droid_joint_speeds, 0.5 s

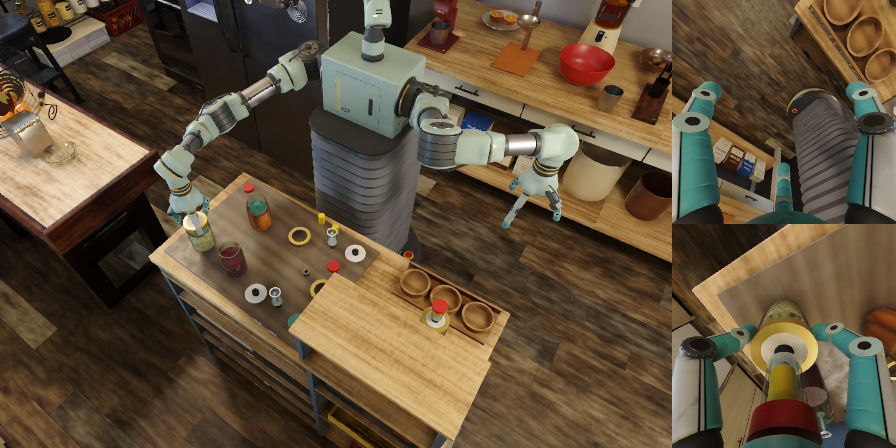R joints 77 24 -61 56 111 -127 -52, 641 -245 127, 0 0 -100, -56 83 0, 69, tips 0 -42 146, 37 21 146, -36 21 146. L joints 116 21 77 114 -82 -101 60, 163 587 281, 0 0 -100, 96 -27 0, 142, tips 0 82 147, 71 -41 147, -71 -41 147. Torso joints 383. Base. Camera 1094 626 1221, -50 -36 -79, -57 82 -1

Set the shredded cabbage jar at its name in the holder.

[0.10, 0.02, -0.03, 0.04, 0.16, -0.12, 0.12, 0.63, 0.000, 0.019, -0.010, -0.023, -0.013, -0.016, 0.023, -0.014, -0.016, 0.00, 0.00, 0.00, 0.00, 0.00, 0.00, -0.01, 0.00, 0.000, 0.000, 0.000, 0.000, 0.000, 0.000, 0.000, 0.000, 0.000, 0.000, 0.000, 0.000, 0.000]
